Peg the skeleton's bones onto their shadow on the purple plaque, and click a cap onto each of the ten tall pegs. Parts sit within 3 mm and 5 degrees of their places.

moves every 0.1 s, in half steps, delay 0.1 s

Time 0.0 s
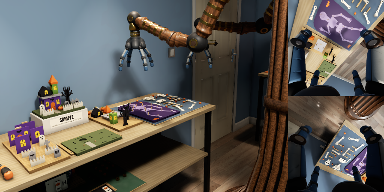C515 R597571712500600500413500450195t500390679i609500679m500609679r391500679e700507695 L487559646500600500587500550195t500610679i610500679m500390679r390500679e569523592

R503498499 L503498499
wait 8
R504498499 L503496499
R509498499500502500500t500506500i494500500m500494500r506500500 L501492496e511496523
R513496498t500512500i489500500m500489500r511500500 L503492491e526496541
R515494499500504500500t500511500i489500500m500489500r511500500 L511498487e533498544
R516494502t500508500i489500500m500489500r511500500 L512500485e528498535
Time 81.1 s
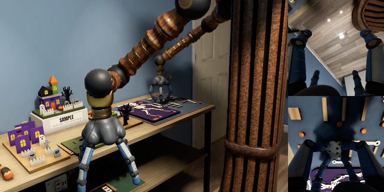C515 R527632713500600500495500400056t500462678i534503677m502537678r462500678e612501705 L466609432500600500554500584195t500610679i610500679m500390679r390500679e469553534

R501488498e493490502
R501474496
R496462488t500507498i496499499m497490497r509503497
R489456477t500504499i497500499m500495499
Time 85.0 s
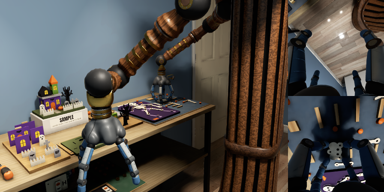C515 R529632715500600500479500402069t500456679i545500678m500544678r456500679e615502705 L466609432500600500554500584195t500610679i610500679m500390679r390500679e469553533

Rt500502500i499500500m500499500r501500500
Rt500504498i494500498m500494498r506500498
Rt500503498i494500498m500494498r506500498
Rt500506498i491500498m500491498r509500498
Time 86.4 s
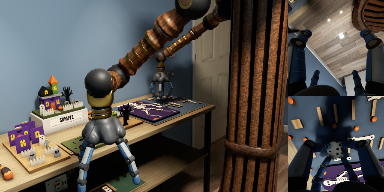C515 R527624712500600500480500402055t500464678i540499678m500539678r461499679e614495706 L466609432500600500554500584195t500610679i610500679m500390679r390500679e469553534

R448486401500492500500e441498500
R444494393500490500500
R443498391500490500500
R446500396500490500500
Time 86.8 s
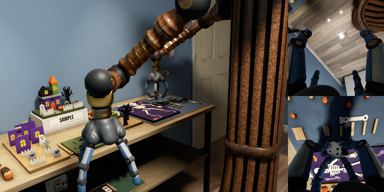C515 R515621690500600500487500401055t500464678i540499678m500539678r461499679e601496706 L466609432500600500554500584195t500610679i610500679m500390679r390500679e469553534

R450502406498492499500e426516489
R457506417498492499500
R466506433500494500500
R476506447499496502500
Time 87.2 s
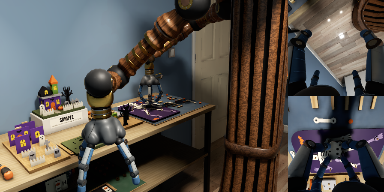C515 R504623669501600500494500400055t500464678i540499678m500539678r461499679e587500703 L466609432500600500554500584195t500610679i610500679m500390679r390500679e469553534

R483506464499496502500
R490506475
R493506485
R496504492
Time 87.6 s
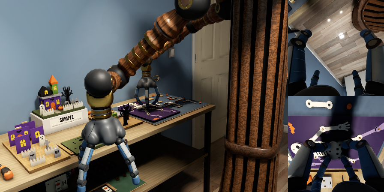C515 R501624663500600500496500400055t500464678i540499678m500539678r461499679e583502702 L466609432500600500554500584195t500610679i610500679m500390679r390500679e469553533

hold
R503498499
hold
hold
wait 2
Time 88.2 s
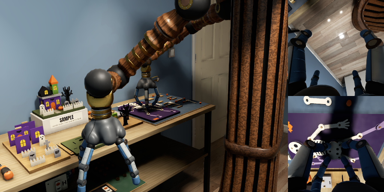C515 R500624663500600500496500400055t500464678i540499678m500539678r461499679e583503702 L466609432500600500554500584195t500610679i610500679m500390679r390500679e469553533

hold
R502500501
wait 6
R501506496
R501514496502500501500
R501516496
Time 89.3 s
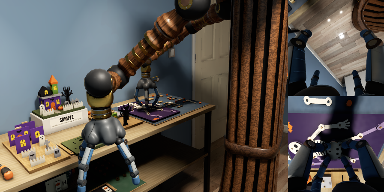C515 R500626663500600500496500400055t500464678i540499678m500539678r461499679e583504701 L466609432500600500554500584195t500610679i610500679m500390679r390500679e469553533

R501514498
R503512499
R503508499
hold
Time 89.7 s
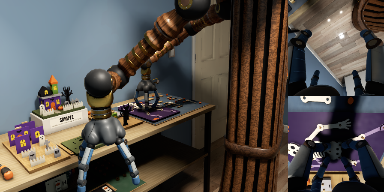C515 R500629663500600501496501400055t500464678i540499678m500539678r461499679e582506701 L466609432500600500554500584195t500610679i610500679m500390679r390500679e469553533

R503500499
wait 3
Rt500501499i493501497m500494497r507501497
Rt500495500i500501499m500502499r499501499
Rt500490501i506501500m500507500r494501500
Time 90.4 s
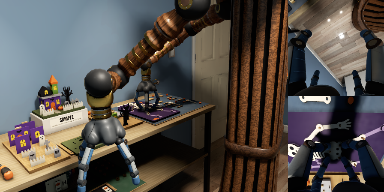C515 R500629663500600501496501400056t500463677i540499678m501539678r460499678e582506701 L466609432500600500554500584195t500610679i610500679m500390679r390500679e469553533

Ri507501501m499508501r493501501
hold
R501496498t500502501i498500501m500498501r502500501e494492500
R503482499t500509500i491500500m500491500r510500500
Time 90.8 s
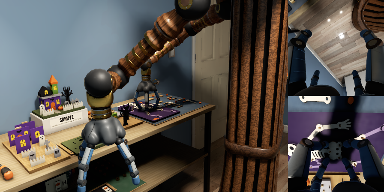C515 R500629663500600501496501400071t500455679i546500679m500545679r455500679e582505701 L466609432500600500554500584195t500610679i610500679m500390679r390500679e469553533

R508468503500504500500t500512500i488500500m500488500r513500500
R531466513500518500500t500513500i487500500m500488500r514500500
R558472527500534500500t500502500i498500500m500498500r503500499
R580480539499546502500t500504498i493500497m500493497r508500497
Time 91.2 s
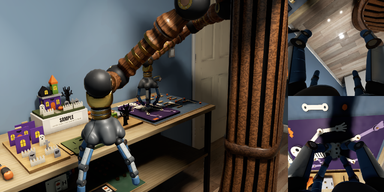C515 R507623666500600501482501402045t500468679i533500679m500533679r468500679e590502703 L465609432500600500554500584195t500610679i610500679m500390679r390500679e469553533

R590488545500552500500t500503500i497500500m500497500r504500500e599496514
R595494544498556499500i496500500m500496500e601496508
R593498543498556499500t500503501i497500501m500498501r501500501e601500502
R592498545500556500500t500502499i497500499m500497499r504500498e601502495
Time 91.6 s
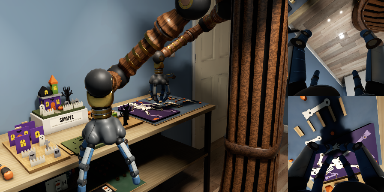C515 R527621676499600500444500417038t500471679i529500679m500530679r472500679e614501705 L466609432500600500554500584195t500610679i610500679m500390679r390500679e469553533

R592498545501556498500t500505498i492500497m500493497r508500496
R593500543499556497500t500501500i499500500m500499500r501500500
R593500543500556500500t500503499i497500499m500497499r503500499
R595500544500556500500t500498501i503500502m500502502r496500502
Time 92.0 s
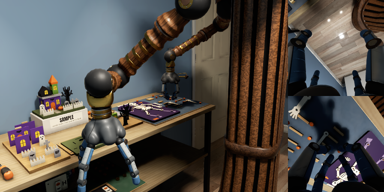C515 R547621686500600500414500449032t500474678i525500678m500526677r476500677e638501701 L466609432500600500554500584195t500610679i610500679m500390679r390500679e469553533

R595502544501556498500e593500471
R592504545501556498500e585498469
R590504545500554500500e580500465
R583506540500550500500
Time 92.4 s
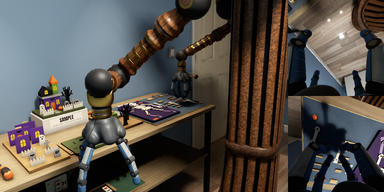C515 R570623697500600500400500494035t500473679i527500679m500527679r473500679e659501694 L466609432500600500554500584195t500610679i610500679m500390679r390500679e469553534

R573508532500544500500r499500500
R558508527500536500500
R546508520501528498500
R533506516501520498500
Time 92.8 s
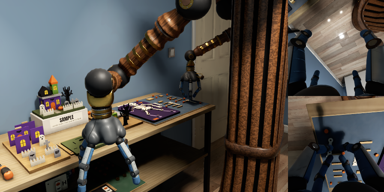C515 R581624702500600500402500518035t500473679i527500679m500527679r473500679e671503686 L466609432500600500554500584195t500610679i610500679m500390679r390500679e469553534

R522506510500512500500
R513506505500508500500
R508504501
hold
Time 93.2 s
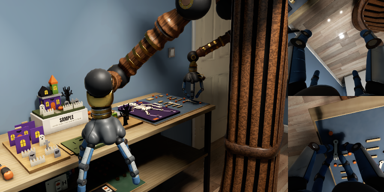C515 R584626704500600499403500525035t500473679i527500679m500527679r473500679e673504684 L466609432500600500554500584195t500610679i610500679m500390679r390500679e469553534

hold
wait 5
R499498496
hold
hold
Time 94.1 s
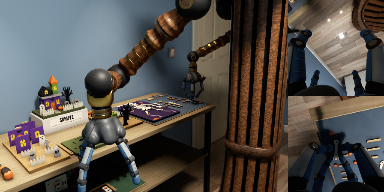C515 R584626704500600500403500524035t500473679i527500679m500527679r473500679e673504685 L466609432500600500554500584195t500610679i610500679m500390679r390500679e469553534

hold
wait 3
R501512496
R503526497
R501530496
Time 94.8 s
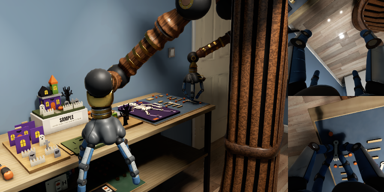C515 R584629704500600500403500524035t500473679i527500679m500527679r473500679e672506684 L466609432500600500554500584195t500610679i610500679m500390679r390500679e469553534

R501528498
R501520498
R501510496
R501502498
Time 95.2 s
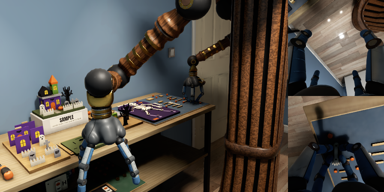C515 R584634704500600499403500524035t500473679i527500679m500527679r473500679e672510684 L466609432500600500554500584195t500610679i610500679m500390679r390500679e469553534

hold
Rt500502500i497500500m500497500r502500500
Rt500508500i491500500m500492500r508500500
Rt500512500i488500500m500488500r512500500
Rt500512500i487500500m500487500r512500500
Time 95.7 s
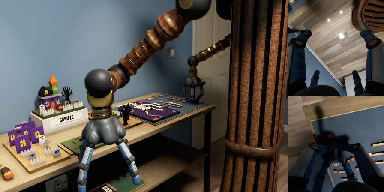C515 R584634704500600499403500524026t500478679i523500680m500523679r477500679e671510684 L466609432500600500554500584195t500610679i610500679m500390679r390500679e469553534

Rt500502499i495500497m500495498r504500498
Rt500505497i489500494m500491495r509500495
Rt500506497i489500495m500490495r510500496
Rt500507498i489500496m499490496r511501496
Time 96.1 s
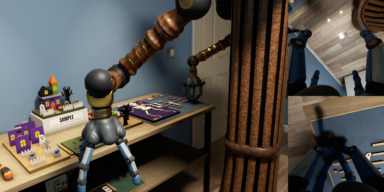C515 R584634704500600500403500524010t500485678i514501678m501515678r484499678e671510684 L466609432500600500554500584195t500610679i610500679m500390679r390500679e469553534

Rt500508497i489499495m499489495r511501495
R501500496t500508496i488499493m498488493r511502493
hold
R501498496r511502494
R499486496
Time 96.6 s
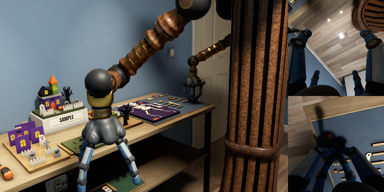C515 R585634704500600500403500524008t500486678i513502679m502514679r486498678e672509684 L466609432500600500554500584195t500610679i610500679m500390679r390500679e469553534

R497472497e497480508
R486460493
R469454485
R437458474500496500500
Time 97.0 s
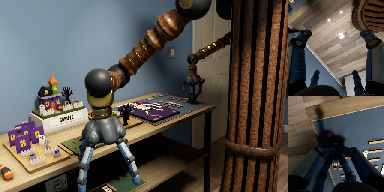C515 R582628703500600500403500524007t500487678i513503678m502514678r487497678e671505686 L466609432500600500554500584195t500610679i610500679m500390679r390500679e469553534

R407466463500494500500
R389478454500492500500
R383486454500492500500e397520544
R383494454500492500500
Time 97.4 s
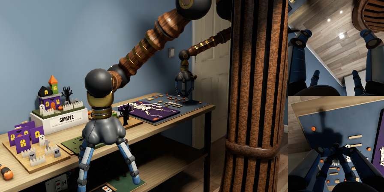C515 R561622695500600500402500520007t500487678i513503678m502514678r487497678e653508694 L466609432500600500554500584195t500610679i610500679m500390679r390500679e469553534

R383498452500492500500
R383498452499492502500
R383498452499492502500e381528517
R383498454500492500500e376522514
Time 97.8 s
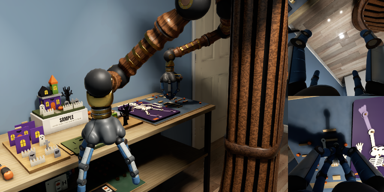C515 R535621686500600499401500514007t500487678i513503678m502514678r487497678e629515700 L466609432500600500554500584195t500610679i610500679m500390679r390500679e469553534

R381498454499492502500e375522505
R383500454501492503500e378520497
R385500453501492503500e381520490
R385502453499492502500e379518483
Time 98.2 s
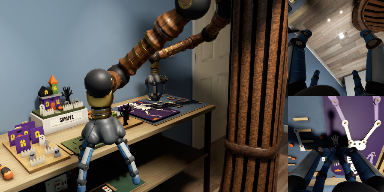C515 R509622676501600499400501508007t500487678i513503678m502514678r487497678e602519700 L466609432500600500554500584195t500610679i610500679m500390679r390500679e469553534

R384502455499492502500e379514476
R394504458501494503500e389514471
R409506464501494503500e405514469
R427504472501494503500e425510471
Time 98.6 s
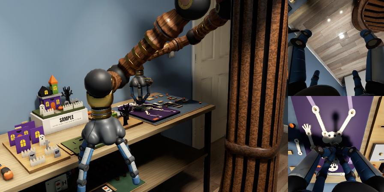C515 R484623667501600498400501503007t500487678i513503678m502514678r487497678e578521694 L466609432500600500554500584195t500610679i610500679m500390679r390500679e469553534

R444504478e441506475
R463504485499498502500
R474504489499498502500
R485504495
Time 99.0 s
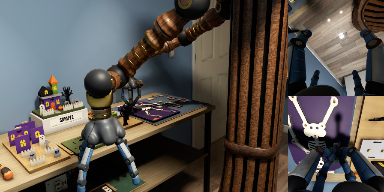C515 R473624663501600498400501500007t500487678i513503678m502514678r487497678e568522690 L466609432500600500554500584195t500610679i610500679m500390679r390500679e469553533

R493504495
R498502499
hold
hold
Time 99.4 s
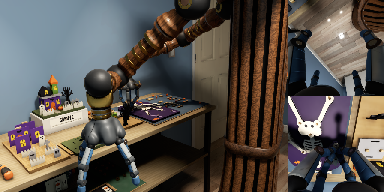C515 R471625662500600498400500499007t500487678i513503678m502514678r487497678e567523690 L466609432500600500554500584195t500610679i610500679m500390679r390500679e469553533

hold
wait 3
R504498501
hold
hold
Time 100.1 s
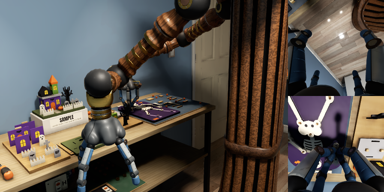C515 R471625662500600498400500500007t500487678i513503678m502514678r487497678e567523690 L466609432500600500554500584195t500610679i610500679m500390679r390500679e469553533

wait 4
R502502501504496501500
R504506499506492500500
R504512499
R503516499502496501500
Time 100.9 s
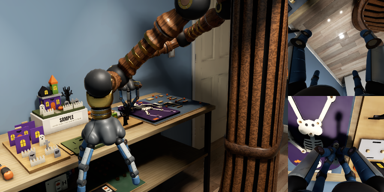C515 R471626662500600501400500496007t500487678i513503678m502514678r487497678e567523689 L466609432500600500554500584195t500610679i610500679m500390679r390500679e469553533

R503518499
R503516499
R503512499
R503506499
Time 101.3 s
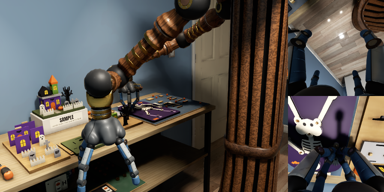C515 R471630662500600501400500495007t500487678i513503678m502514678r487497678e566525688 L466609432500600500554500584195t500610679i610500679m500390679r390500679e469553533

R502502501
hold
hold
Rt500505497i490497495m498490495r509503495
Rt500500498i498497497m498497497r502503497
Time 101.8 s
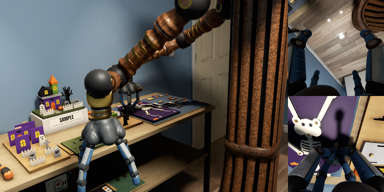C515 R471631662500600501400500495007t500487678i513503678m502514678r487497678e566525688 L466609432500600500554500584195t500610679i610500679m500390679r390500679e469553533

Rt500493500i506497500m498505500r494503500
Rt500491501i509497501m498508501r491503501
Ri509498501m499509501r491503502
R503498499t500497501i505499501m500505501r495501501
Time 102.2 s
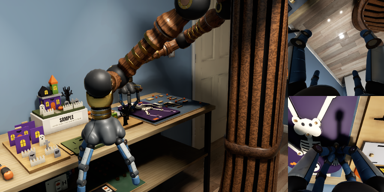C515 R471631662500600501400500495022t500479678i521500679m500520679r479500678e567526688 L466609432500600500554500584195t500610679i610500679m500390679r390500679e469553533

R503490499t500497500i504500500m500504500r496500500
R503478499r498500500
R513466507500502500500t500498500e508480513
R532458522500504500500e527474525
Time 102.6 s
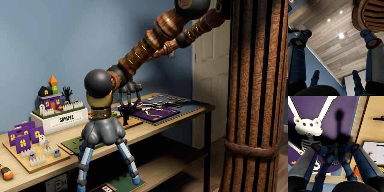C515 R471628662500600501400500495028t500476678i524500679m500524679r476500679e568523690 L466609432500600500554500584195t500610679i610500679m500390679r390500679e469553533

R555460543500504500500e554476532
R577474557498506499500e577484534
R591488568498508499500e589488531
R594496571498508499500e593492526
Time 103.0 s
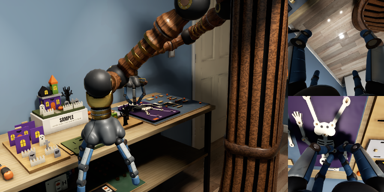C515 R485621673499600502400499499029t500476679i524500679m500524679r476500679e585519697 L466609432500600500554500584195t500610679i610500679m500390679r390500679e469553533

R592500571498508499500e591494519
R591504568498508499500e586492515
R584506562499506497500
R574508554501506498500
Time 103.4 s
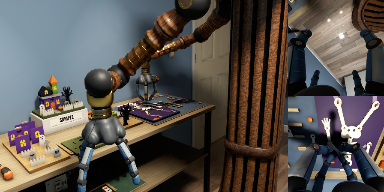C515 R505622688499600500400499505029t500476679i524500679m500524679r476500679e605517701 L466609432500600500554500584195t500610679i610500679m500390679r390500679e469553533

R559508544
R546510533500504500500
R534510525e522498499
R524510517501502498500
